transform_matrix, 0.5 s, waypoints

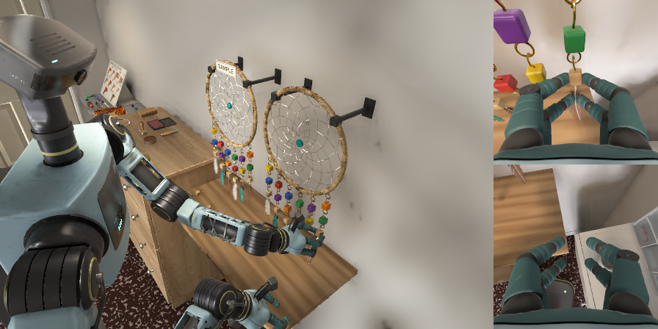R 436 -176 162, 63 12 -77, 19 -98 0, 29, tips 19 -22 131, 19 23 131, -19 22 131, -19 -22 131. L 630 13 186, 89 19 -42, 21 -98 0, 13, tips 19 15 130, 19 -14 130, -19 -9 129, -19 9 129. Base. Camera 269 -566 874, 21 82 -54, 97 -25 -1
right matrix: 0.752 0.191 0.631 0.436 0.147 -0.982 0.122 -0.176 0.642 0.000 -0.766 0.162; gripper: 0.029; thumb: 0.019 -0.022 0.131; index: 0.019 0.023 0.131; middle: -0.019 0.022 0.131; ring: -0.019 -0.022 0.131
left matrix: 0.410 0.214 0.887 0.630 0.093 -0.977 0.193 0.013 0.907 0.003 -0.420 0.186; gripper: 0.013; thumb: 0.019 0.015 0.130; index: 0.019 -0.014 0.130; middle: -0.019 -0.009 0.129; ring: -0.019 0.009 0.129
base: 0.000 0.000 0.000

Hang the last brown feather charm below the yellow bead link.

right matrix: 0.752 0.191 0.630 0.435 0.146 -0.982 0.123 -0.176 0.642 0.000 -0.767 0.163
left matrix: 0.410 0.213 0.887 0.629 0.092 -0.977 0.192 0.013 0.907 0.002 -0.420 0.176; gripper: 0.000; thumb: 0.019 0.004 0.126; index: 0.019 0.004 0.121; middle: -0.019 -0.006 0.128; ring: -0.019 0.004 0.126
